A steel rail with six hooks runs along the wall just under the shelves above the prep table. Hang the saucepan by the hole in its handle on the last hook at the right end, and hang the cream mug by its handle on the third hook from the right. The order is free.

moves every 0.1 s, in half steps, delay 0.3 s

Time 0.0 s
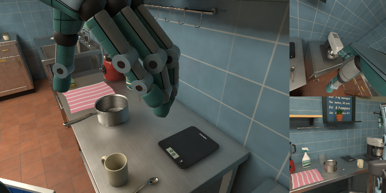C530 R487529306500600500597500476114t518487647i525624648m505625649r485625645l467623622e382551317

hold
R500506502502498500500t500503501i500496501m500496500r500496500l500497501
R497514506506494501500t500505501i500495501m500495500r500495500l500497502
R496534516514486502500i500495500m500495500r500495500
R493556525522478503500t500505500i500496500m500495500r500495500
R487582537530474504500t500504501i500499500m500499500l500498501
R486602547532472504500t500514502i500494501m500496500l500497502
R483616554532472502500t500501500i500499500m500499500l501500500
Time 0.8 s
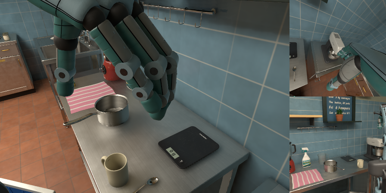C530 R487531307499600503598501479109t518492648i525618649m505620649r485620645l466620624e381551318

R485622559532472502500t500506500i500496500m500497500l501498501
R483624560530474502500t500494498i500502499m500499500
R485626561528476503500m500501500
R483626560526478503500t500495499m500501500
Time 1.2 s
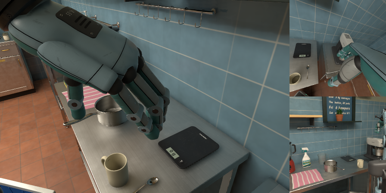C530 R485546315496598519600505495095t518502650i525613650m505616649r485617645l467618625e371553322

R483626560526478503500i500501500
R483626560526478503500
R482626562524478503500
R482626562524478501500
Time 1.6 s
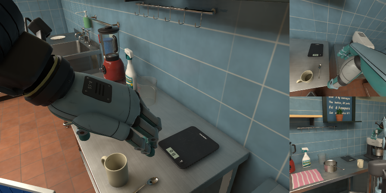C530 R482566325490594533599507511101t518496648i525615649m505616649r485617645l467617626e362556326

R480628564526478501500
R480628564528476503500
R478626566528476503500
R478620566526478503500
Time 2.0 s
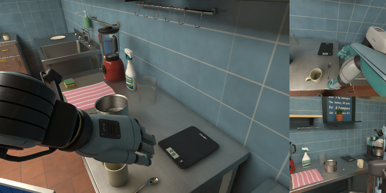C530 R479586336484589544597506524102t518496648i525616649m505616649r485617645l467617626e356558326

R476610564522480503500
R479590554516486502500
R483566540510492501500
R489540525
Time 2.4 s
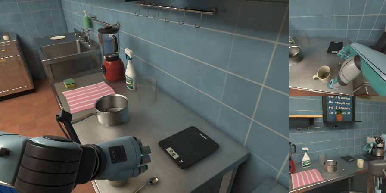C530 R475606347476581554593502538102t518496648i525616649m505616649r485617645l467617626e356558325

R492522513502498500500
R497508506
hold
hold
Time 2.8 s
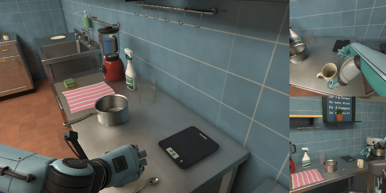C530 R472618354472577558590500543102t518496648i525616649m505616649r485617645l467617626e357559322

R500502500
R498510504
R497522510
R493542521
R490558531
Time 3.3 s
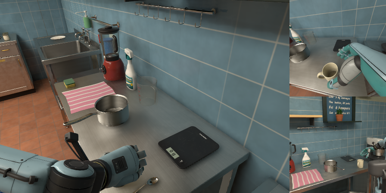C530 R472619355472577558590500544102t518496648i525616649m505616649r485617645l467617626e357559322

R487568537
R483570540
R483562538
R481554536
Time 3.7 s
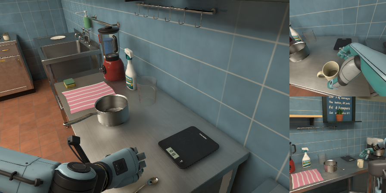C530 R471625358471577557590500544102t518496648i525616649m505616649r485617645l467617626e357559320

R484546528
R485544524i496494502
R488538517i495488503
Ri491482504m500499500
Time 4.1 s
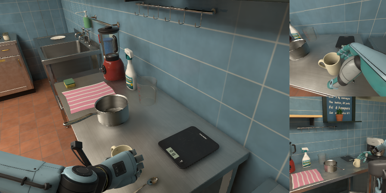C530 R469633364473577558590498544105t518496648i529621648m505616649r485617645l467617626e356560316

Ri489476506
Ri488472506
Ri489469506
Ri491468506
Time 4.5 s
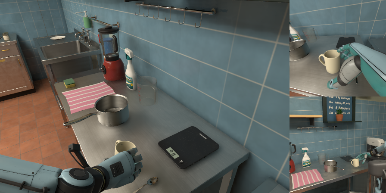C530 R469636366476576561590494542110t518496648i533632644m505616649r485617645l467617626e354561315

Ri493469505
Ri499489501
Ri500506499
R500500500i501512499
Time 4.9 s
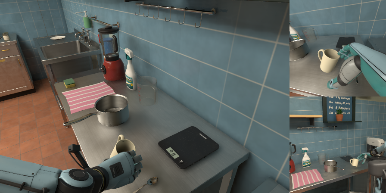C530 R468638367475576560590496542099t518496648i522610650m505616649r485617645l467617626e354560315

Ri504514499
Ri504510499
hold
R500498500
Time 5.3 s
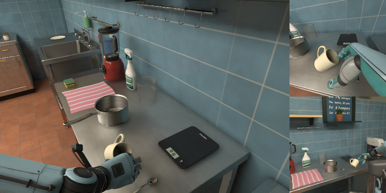C530 R467639367472577558590500544097t518496648i521605650m505616649r485617645l467617626e356560314

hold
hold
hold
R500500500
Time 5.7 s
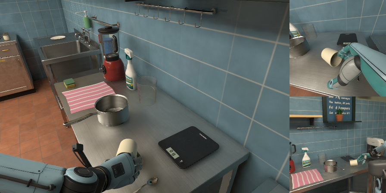C530 R467639367472577558590500544102t518496648i525615650m505616649r485617645l467617626e356560314

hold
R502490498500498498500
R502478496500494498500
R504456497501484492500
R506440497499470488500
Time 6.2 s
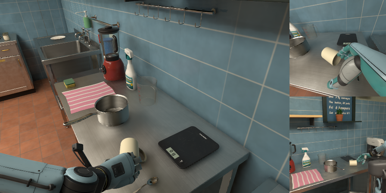C530 R467639367472577558590500544102t518496648i525615649m505616649r485617645l467617626e356560314

R506432499498452480500
R507432505497436473500
R505440509498426469500
R504448515498420468500
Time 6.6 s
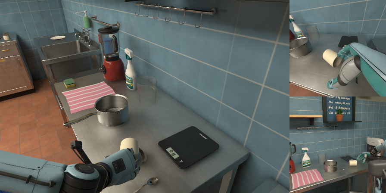C530 R468634366470578555586497551102t518496648i525615649m505616649r485617645l467617626e357559315

R502456518498418466500
R501462522498418466500
R499468524498418466500
R499474526498418468500
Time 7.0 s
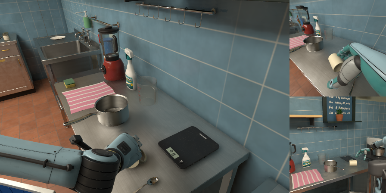C530 R468624367465584541560486579102t518496648i525615649m505616649r485617645l467617626e368556315

R496478530498418468500
R496484532498418468500
R494488532498418468500
R494492532498418468500
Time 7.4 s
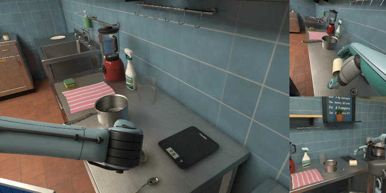C530 R469618370468592523516481597102t518496648i525615649m505616649r485617645l467617626e380553313

R494496532498418468500
R494500532498418466500
R494504530498418466500
R494508530498418466500
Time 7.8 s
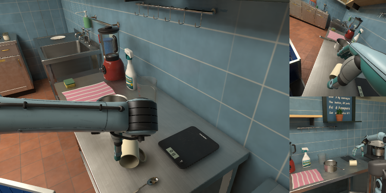C530 R468616374479597509467484593102t518496648i525615649m505616649r485617645l467617626e390552313

R497512528498420468500
R497514526498420468500
R497520522496420467500
R498524518496420465500
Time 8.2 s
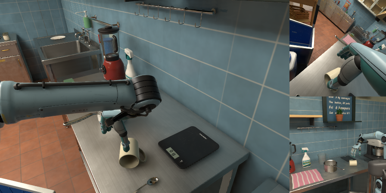C530 R468617378497600501427497568102t518496648i525615649m505616649r485617645l467617626e397552315

R500530514498426468500
R504532513497432471500
R505532511498448480500
R505528509498466486500
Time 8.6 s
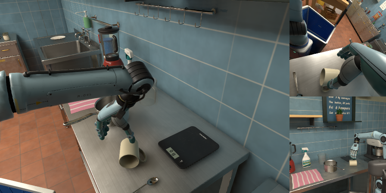C530 R469620382515599502405514529102t518496648i525615649m505616649r485617645l467617626e400552316

R503518504499482492500
hold
hold
hold
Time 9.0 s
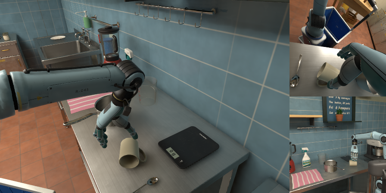C530 R470625384527596508404527498102t518496648i525615649m505616649r485617645l467617626e400552317

hold
R504510500500500502500
R508522499498500504500
R518542500495500505500
R524556501495500505500
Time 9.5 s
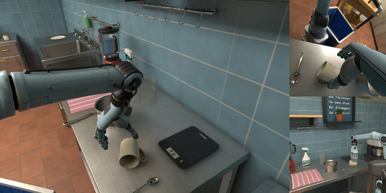C530 R470626385528596509404529494102t518496648i525615649m505616649r485617645l467617626e400552317

R526566503495500505500
R524568503
R520562502
R516556502
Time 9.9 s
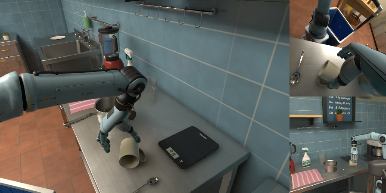C530 R472632385526596507404526494102t518496648i525615649m505616649r485617645l467617626e403552319

R512544501
R508532501500500500500
R504518500
hold
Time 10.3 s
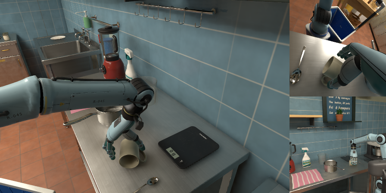C530 R476642385524597506403525494102t518496648i525615649m505616649r485617645l467617626e408553323

hold
hold
hold
Rt500504500i500498500m500496500r500497500l500497501
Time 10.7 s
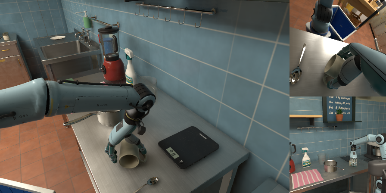C530 R477646385524597506403524493102t518496648i525615649m505616649r485617645l467617626e410554324

Rt500508500i500494500m500493500r500493500l500494502
Rt500510500i500491500m500490500r500490500l500493503
Rt500511500i500490500m500490500r500490500l500493503
Rt500511500i500490500m500490500r500490500l500492502
Rt500510500i500490500m500490500r500490500l500494501
Rt500499500i500501500m501500500r500495500l500496500
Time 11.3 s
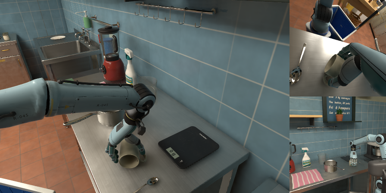C530 R477646385524597506403525493087t518504648i525609649m505609649r485609645l467611628e410554324

Rt500510500i500497500m500499500r500499500l500497500
Rt501523498i500492499m500497499r500498500
Rt501531496i500486499m500493499
hold
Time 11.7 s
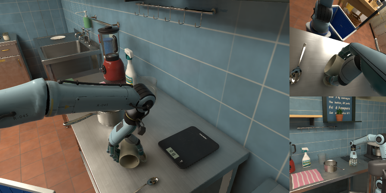C530 R477646385524597506403524493075t518509648i525602650m505601649r485599645l467601630e410554324

Rt500530496i500483499m500490499r500496500l500498500
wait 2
R500486502
R501468506
R503434512500500498500
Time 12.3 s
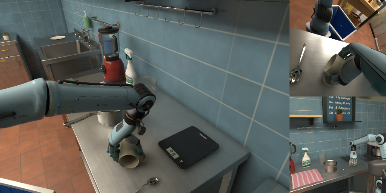C530 R477646385524597506403525494071t519512648i525601649m505601649r485600645l468598630e410554324

R503404523501498492500
R504380537504492482500
R504370549505488472500
R507368561507482461500
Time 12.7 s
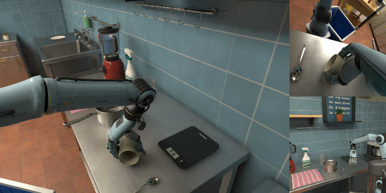C530 R477641386525597506403525494071t519512648i525601649m505601649r485600645l467598630e409553324

R507372573510480451500
R508378582511478447500
R511384588513476445500
R515390594513476445500
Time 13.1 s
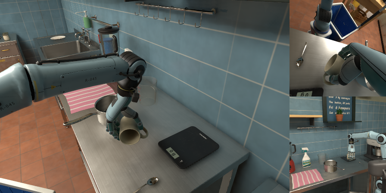C530 R479620395539591510409540487071t519512648i525601649m505601649r485600645l467598630e406552322

R516394601513476445500
R517398605511476447500
R521402607511476447500
R523406612511476447500
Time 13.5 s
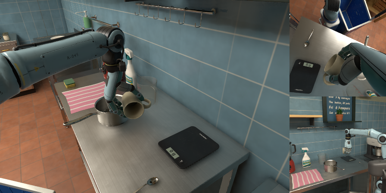C530 R483601410563575522428566480071t518512648i525601649m505601649r485600645l467598630e403551321

R527410612513476445500
R528414614513476445500
R530416615513476445500
R534420617511476443500
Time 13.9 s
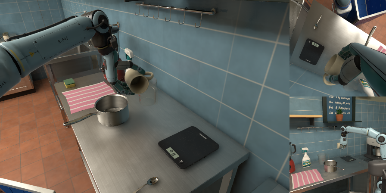C530 R487584428578553534453585476071t518513648i525601649m505601649r485600645l467598630e404551325

R538422618511474441500
R544428616512472439500
R548432615514472437500
R557440610514472435500
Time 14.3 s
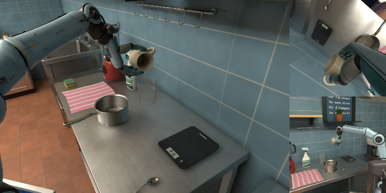C530 R493569447585525547484596477071t518513648i525601649m505601649r485600645l467598630e406552333

R560448604512470435500
R563460594512472439500
R562472582509476447500
R553482561507482463500
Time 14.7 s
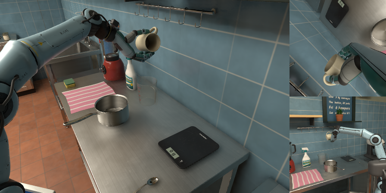C530 R501557466580493560521596484071t518513648i525601649m505601649r485601645l467598630e408554340

R541492541505488476500
R526498521
hold
hold
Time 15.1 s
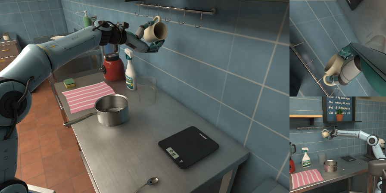C530 R510551479567470568547588492071t518513648i525601649m505601649r485601645l467598630e411556346

hold
hold
hold
R507498505
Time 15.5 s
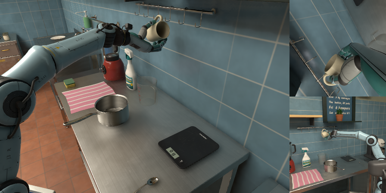C530 R512551481565467569551586494071t518513648i525601649m505601649r485601645l467598630e413557348

R515498512500502500500
R526498521498502498500
R533498528498504498500
R537500529
R533500524
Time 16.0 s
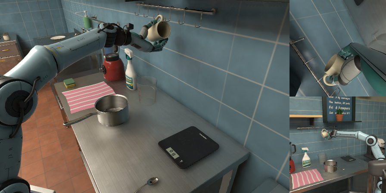C530 R514551482565467569551586493071t518513648i525601649m505601649r485601645l467598630e413557349

R528502518
R523504513
R517508510504500499500i499483499r501496499
R511512509506500497500
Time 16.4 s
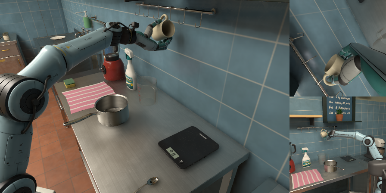C530 R519551486566467568551586492071t518513648i525601649m505601649r485601645l467598630e417560355

R509520507509502495500
R507522507511502493500
R507524507513502492500
R507522507513502492500
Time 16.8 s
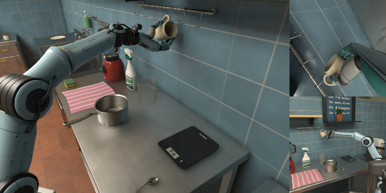C530 R522552488565465567552585493071t518513648i524602649m505601649r485601644l467598630e419561358

R505518507511500491500
R503514504509500493500
hold
hold
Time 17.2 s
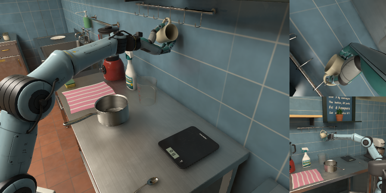C530 R523556489564458564556583498071t518513648i524602649m505601649r485601644l467598630e419562359

hold
R500500500
hold
hold
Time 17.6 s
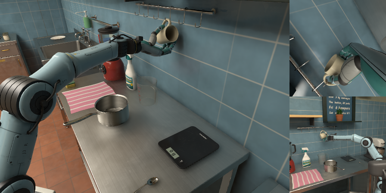C530 R524557490563455563558581500071t518512648i524601649m505601649r485601644l467598630e420563359

R500502500t501515499i500491500m500495499r500498500
Rt499500500i500500501m500499500r500500501
Rt500499500i500501500m500501500r500501500l500501500
hold
Ri500501500m500501500r500501499l500502500
Rt500499500i500501500m500501500r500502500l500502500
Rt500496500i500505500m500505500r500505500l500505500
Rt500490500i500508500m500508500r500508500l500510498
Rt500489500i500510500m500510500r500509500l500511497
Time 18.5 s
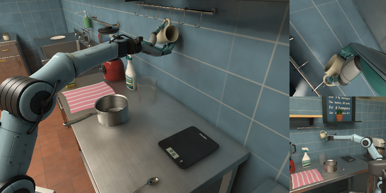C530 R524557490563454563558581501075t518510648i524603649m504603649r485602644l467599630e420563359

Rt500493500i500505500m500506500l500508497
Rt500498500m500502500
Ri500499500m500499500
Rl500501500
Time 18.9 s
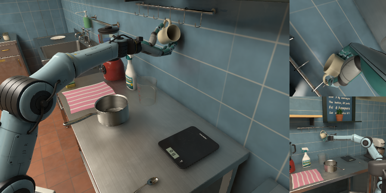C530 R524557490563455563558582501093t518501648i524612650m504611649r485611644l467610628e420563360

Rl500501500
hold
hold
hold
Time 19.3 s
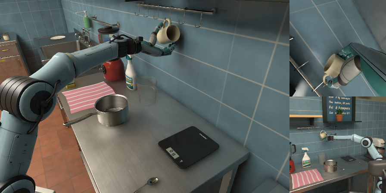C530 R524557490563455563558582501096t518499648i525613650m504613649r485613644l467614627e420563360

hold
hold
hold
hold
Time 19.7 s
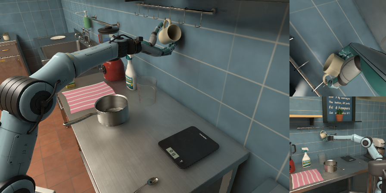C530 R524557490563455563558582501096t518499648i524613650m504613649r485613644l467614627e420563360

hold
hold
R495502495
R489508489
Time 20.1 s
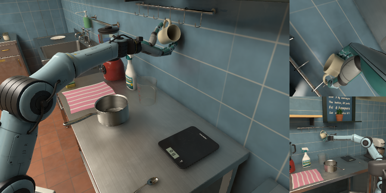C530 R524557490563455563558582501096t518499648i524613650m504613649r485613644l467614627e420563360

R479516477
R468524466
R455530456
R442532447
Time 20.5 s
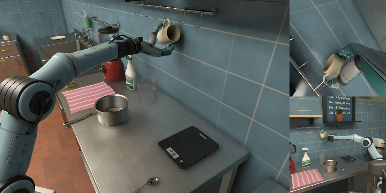C530 R523558489563454563558582501096t518499648i524613650m504613649r485613644l467614627e419563359

R425532438501502504500
R410526432505504507500
R396518431512510518500
R384512431518516530500
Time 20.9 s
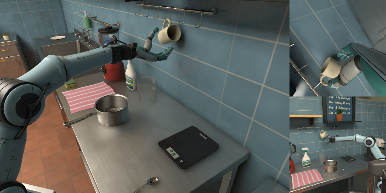C530 R517562483563454563558581501096t518499648i524613650m504613649r485613644l467614627e415561351

R375504434527526544500
R367502437532532554500
R362504439535536561500
R360504441534540565500
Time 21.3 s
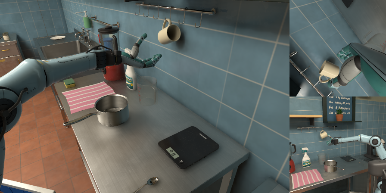C530 R501566472569456557552586503096t518499648i524613650m504613649r485613644l467614627e407558339

R360508441532540564500
R360514443530542566500
R362520445528542566500
R363528447524544565500
